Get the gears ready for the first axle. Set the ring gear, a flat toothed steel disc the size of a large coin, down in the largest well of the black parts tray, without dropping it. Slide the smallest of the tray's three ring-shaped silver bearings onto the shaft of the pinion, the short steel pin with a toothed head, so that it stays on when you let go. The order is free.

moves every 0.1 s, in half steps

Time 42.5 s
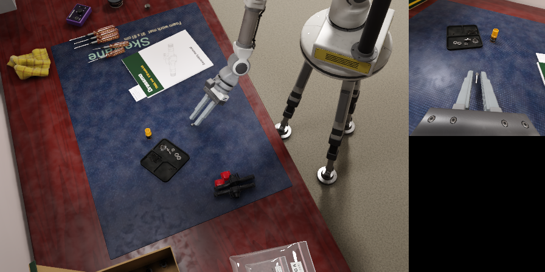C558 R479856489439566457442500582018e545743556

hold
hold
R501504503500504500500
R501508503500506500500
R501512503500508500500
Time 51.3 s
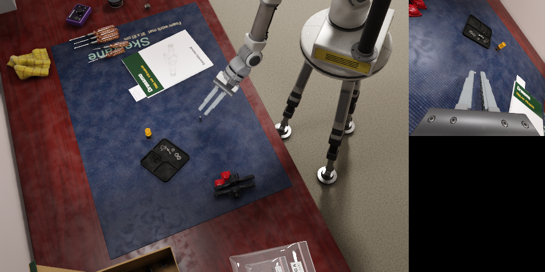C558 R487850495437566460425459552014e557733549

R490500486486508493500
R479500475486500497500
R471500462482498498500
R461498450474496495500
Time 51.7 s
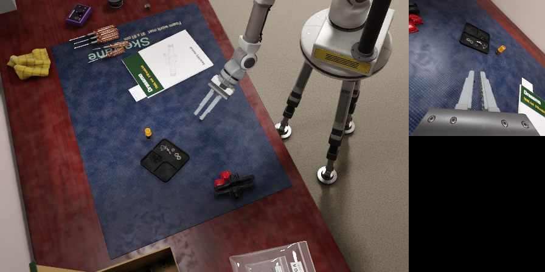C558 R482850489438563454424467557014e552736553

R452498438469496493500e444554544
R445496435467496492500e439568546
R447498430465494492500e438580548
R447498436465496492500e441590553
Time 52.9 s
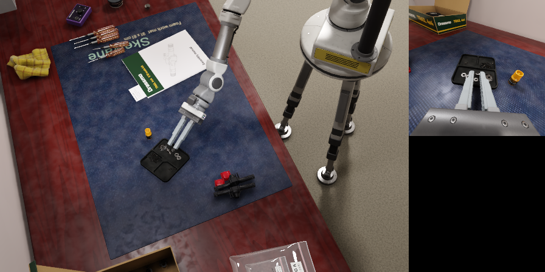C558 R461855463446543428420500560014e529775568

hold
R501502498
R500502500
hold
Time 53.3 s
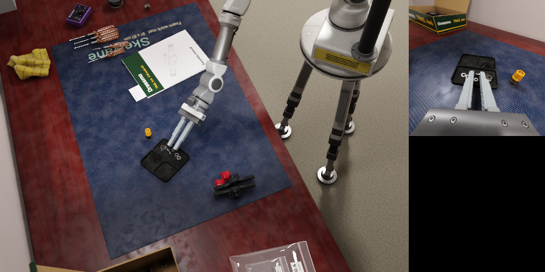C558 R461855463446543428420500560014e529776568

hold
hold
R500506500
R500510500
R500514500
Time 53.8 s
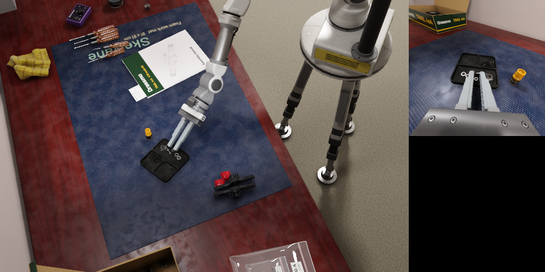C558 R461856463446543428420500560014e529777568

R500512500
R500512500
R500510500
hold
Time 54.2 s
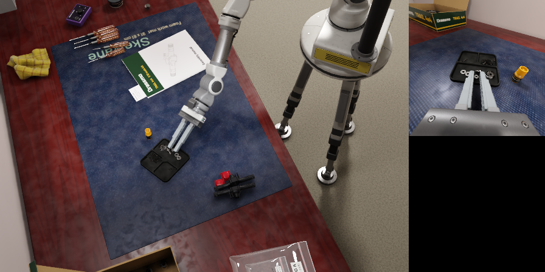C558 R461858463446543428420500560014e529779568

hold
hold
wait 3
R500502500500500500487
hold
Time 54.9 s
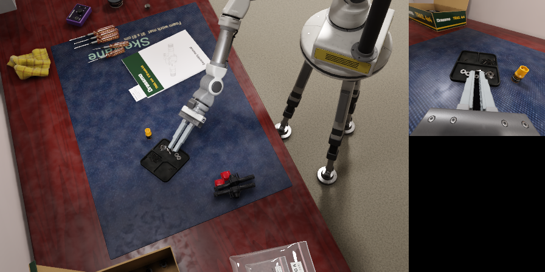C558 R461859463446543428420500560010e529779568

hold
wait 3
R502492501
R503480503
R507462511
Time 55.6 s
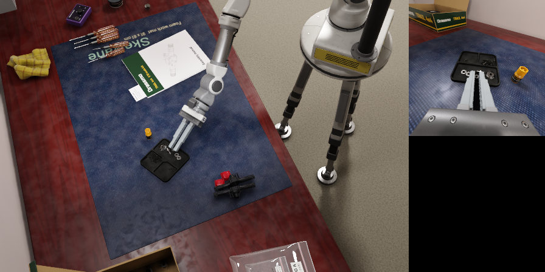C558 R461857463446543428420500560009e529778569

R514454520501502498500
R529464538507512492500
R542482555513522488500
R550494569516530485500
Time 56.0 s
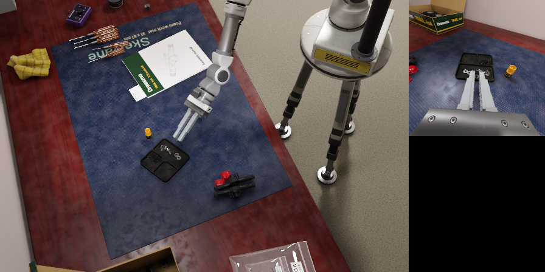C558 R467850470443548434424501565009e533762568

R553498577517532483500e557390453
R555498577517532483500e563400450
R552498574517530483500
R540500559514526486500
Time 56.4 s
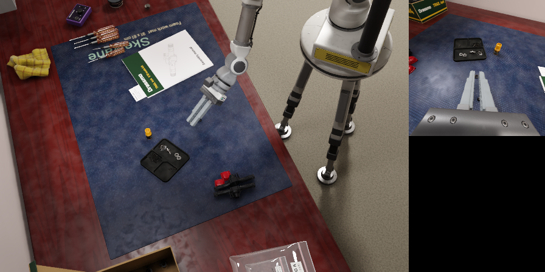C558 R476850483438560450438501578009e544743560

R526504539510520489500
R513512522506510494500
R505516510
R501514504
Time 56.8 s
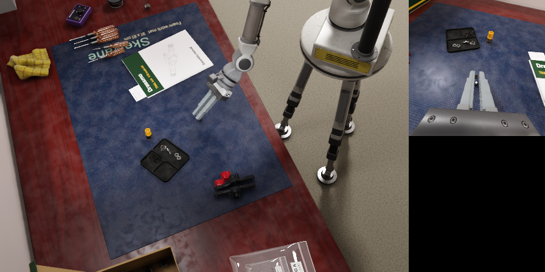C558 R481851491437567461447500585009e548739556

hold
hold
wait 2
R500502500
hold
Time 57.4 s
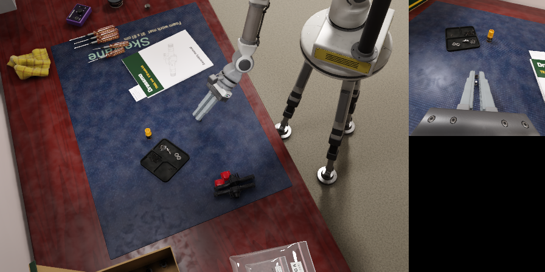C558 R481852491437567461447500585009e547739556

hold
hold
R504500501
R509500505501500498500
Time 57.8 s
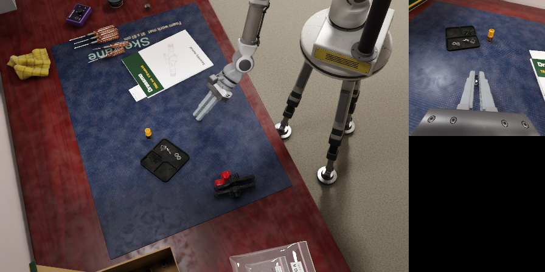C558 R481853491437567461447500585009e547739557

R510500508499500502500
R508500507498500506500
R507500505496500505500
R508500503496500505500
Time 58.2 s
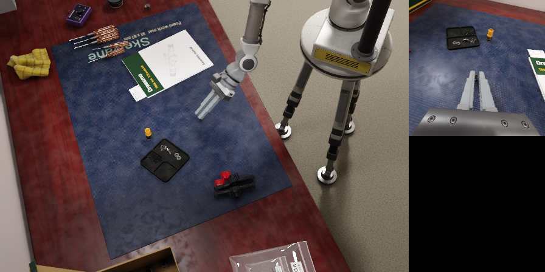C558 R483853492435565460447500585009e547739558

R506500502
hold
R501500503499500504500
R501500503495500509500
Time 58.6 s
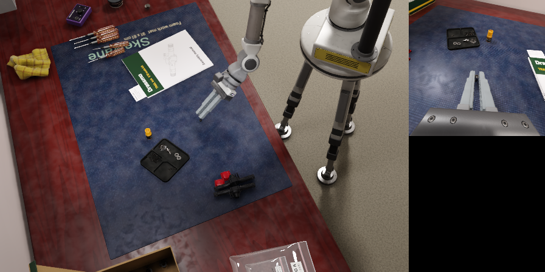C558 R484853493434562459447500585009e546740559

R502500501491500514500
R500500500488500517500
R502500501487500519500
R502500501489500519500e482530502
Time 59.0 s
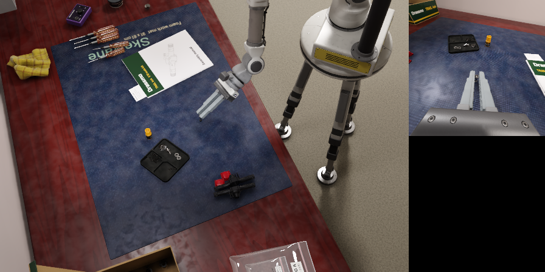C558 R484852493427551454447500585009e542745562

R500502500490500516500
R500504500493500512500
R500504500495500507500
R501504498
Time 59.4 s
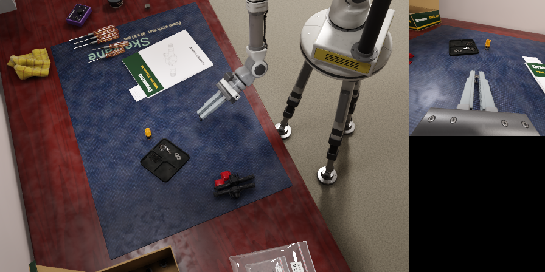C558 R484853493423543452447500585009e540750562

hold
hold
hold
R500504500
R498506499
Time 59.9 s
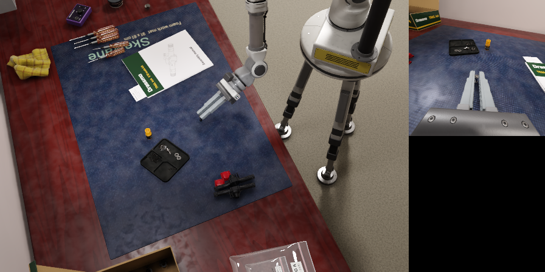C558 R484853493423543452447500585009e539750562

R498510499
R500510500
R500512500
R500510500e492512505
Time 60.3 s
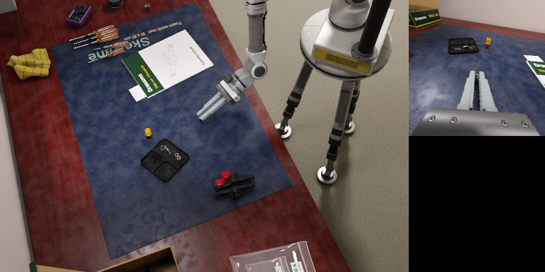C558 R484855493423543452447500585009e538752562

R500510500e490516511
R500510500e488518515
R500512500e490518511
R500510500
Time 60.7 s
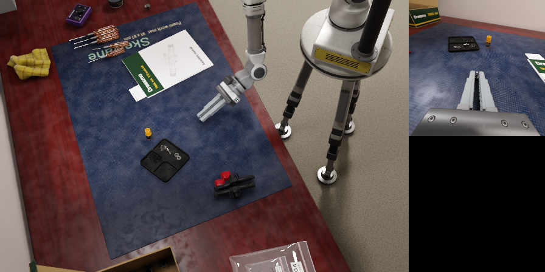C558 R484857493423543452447500585009e536755564

R498506499
R498504499
hold
R500504500
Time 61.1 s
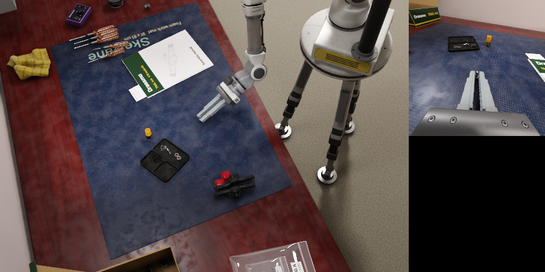C558 R484858493423543452447500585009e536756565

hold
hold
R500502500501500496500
R500502500505500493500
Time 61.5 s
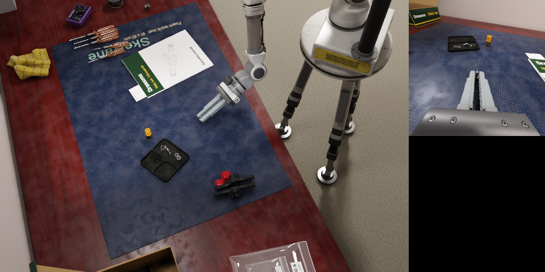C558 R484858493423543452447500585009e536755565

R498500499509500486500
R498496499513500481500
R498494499514500478500
R500492500512500479500
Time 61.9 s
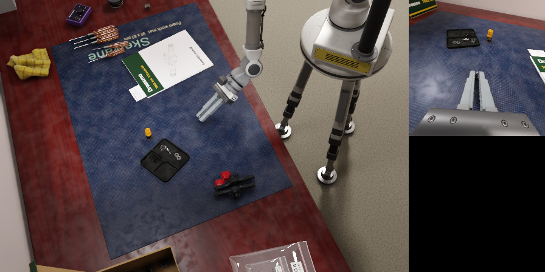C558 R483857493430557457447500585009e540749563

R501492498510500484500
R501494498509498493500
R501498498518486504500
R499500502530472517500
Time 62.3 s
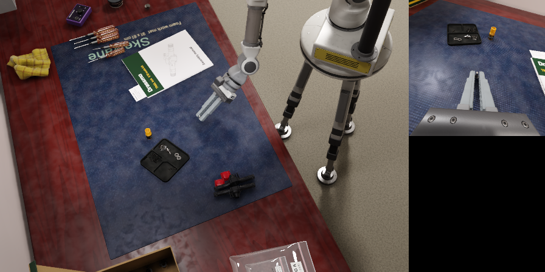C558 R484856492434563459442492581009e543744561

R500500500550454531500
R500500500564440540500
R499498497573430545500e541480434
R499500502573430545500
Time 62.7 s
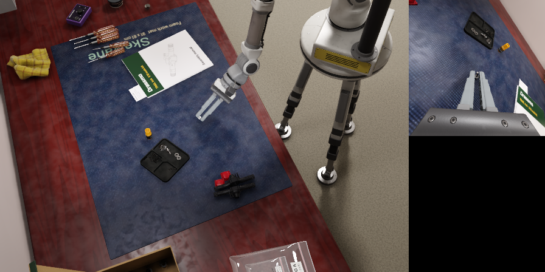C558 R483856492434563459425446537010e549740551

R500500500574430548500
R500500500574430548500
R500500500574430548500
R500500500575430546500e541500440
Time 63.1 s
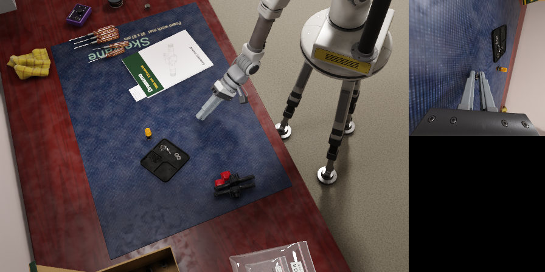C558 R483856492434563459442422476010e556739539

R500500500573430545500
R500500500573430545500
R499500502574430548500e543514439
R500500500572430547500
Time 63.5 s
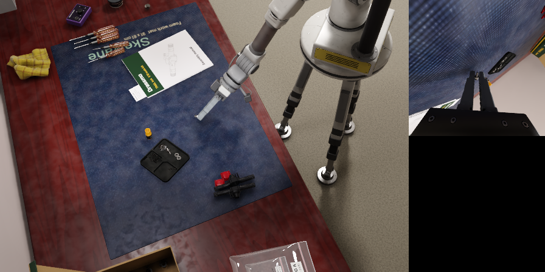C558 R483856493434563458499444417010e564740528

R501500498574430548500
R500500500573432545500e547526440
R501500498559444538500
R500500500544458526500
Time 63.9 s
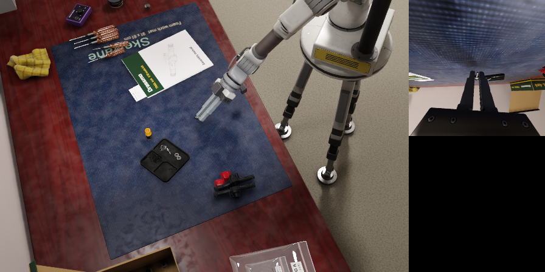C558 R483856492434563458547491412010e573745517

R497502501525478513500
R498502499513492500500
R497506497509500488500
R495506496511500481500
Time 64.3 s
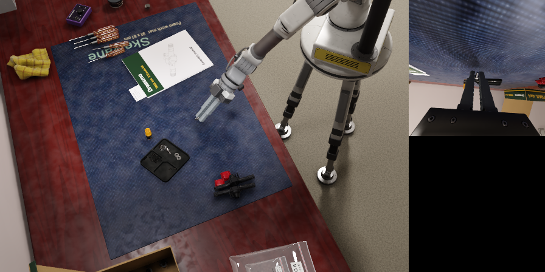C558 R483857492437567460553500415010e573745516

R493510495516500474500
R493512495517500470500
R491508495518500473500
R491504497517500476500
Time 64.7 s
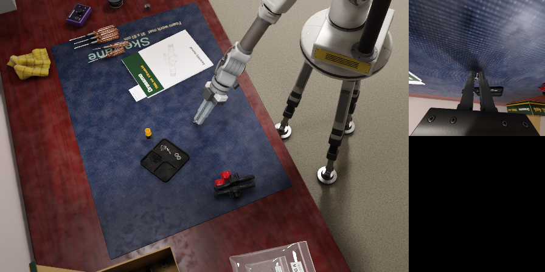C558 R482859491452583470553500415010e561740532

R491500497514500478500
R491500497513500477500
R493500495513500477500
R499504496509500482500
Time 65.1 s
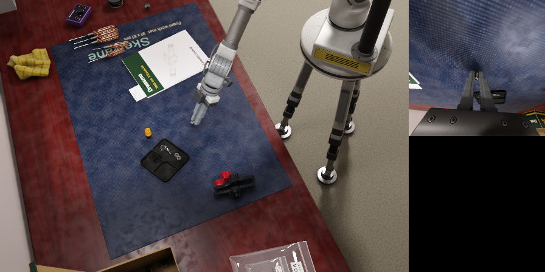C558 R479859490465591479553500415010e545745553

R501506496506500489500
R501510498
R499510496
hold
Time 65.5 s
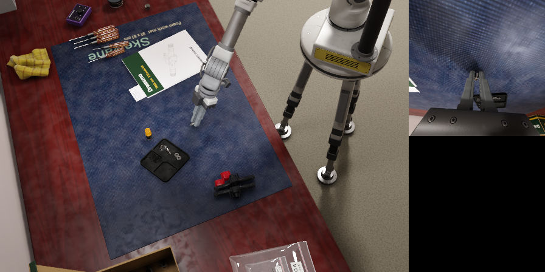C558 R479861490468593480553500415010e543748554

hold
hold
R502500501501500498516
hold
hold
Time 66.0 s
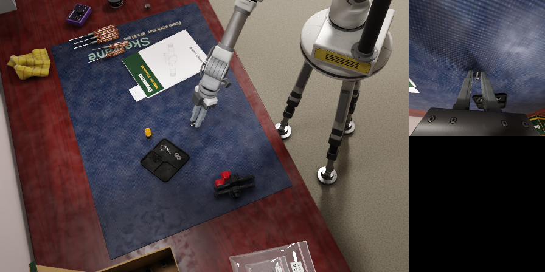C558 R480860490469593481553500415025e543748554

hold
R498498499
R498490499
R500476500499500502515
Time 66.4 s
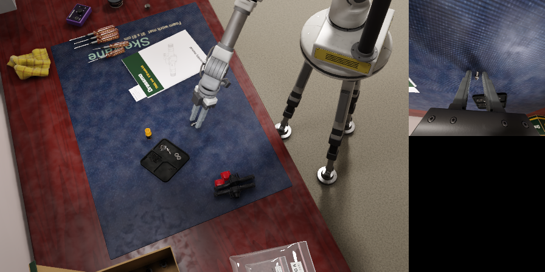C558 R479860490469593481553500415026e543748554

R502456501
R504440501
R505432504
R505436504
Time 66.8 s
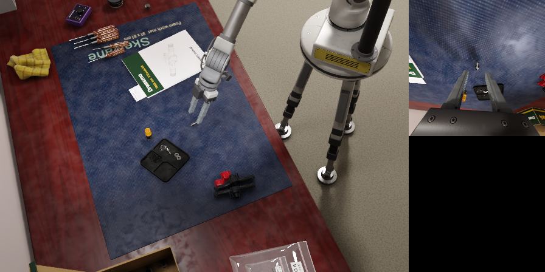C558 R480849490468593480553500415041e546741557

R503452503
R504472501
R501488503
hold
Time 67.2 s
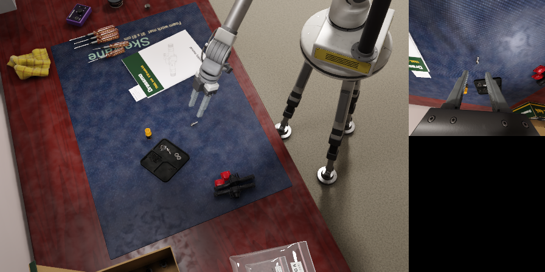C558 R481842491468593480553500415041e548738559

hold
hold
hold
hold
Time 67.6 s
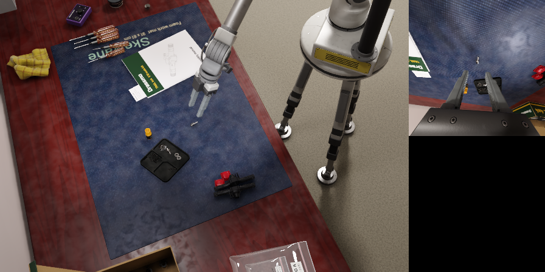C558 R481842491468593480553500415041e548738559

hold
hold
hold
hold
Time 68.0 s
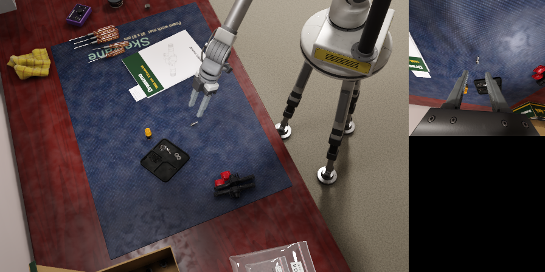C558 R481842491468593480553500415041e548738559

done
